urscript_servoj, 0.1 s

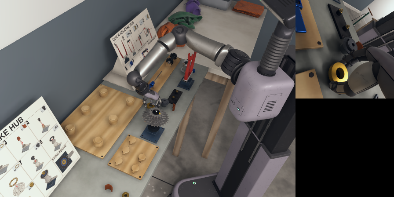R joints 103 57 47 91 -60 -89 -147, 377 -280 834, 0 0 -100, -98 18 0, 35, tips 13 14 104, 20 61 105, 5 62 105, -8 34 50. Torso joints 768. Base. Camera 790 721 1816, -27 -70 -66, -96 28 10
servoj([1.7982, 0.9912, 0.8267, 1.5858, -1.0433, -1.5486, -2.5618])
rq_move(143)
set_thumb([0.013, 0.014, 0.104])
set_index([0.020, 0.061, 0.105])
set_middle([0.005, 0.062, 0.105])
set_ring([-0.008, 0.034, 0.050])
set_torso([0.768])
set_base([0.000, 0.000, 0.0000])

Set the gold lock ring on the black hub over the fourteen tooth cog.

servoj([1.8521, 1.0122, 0.8291, 1.6167, -1.0350, -1.5915, -2.5416])
rq_move(189)
set_thumb([0.014, 0.031, 0.101])
set_index([0.019, 0.053, 0.103])
set_middle([0.005, 0.052, 0.102])
set_ring([-0.008, 0.034, 0.049])
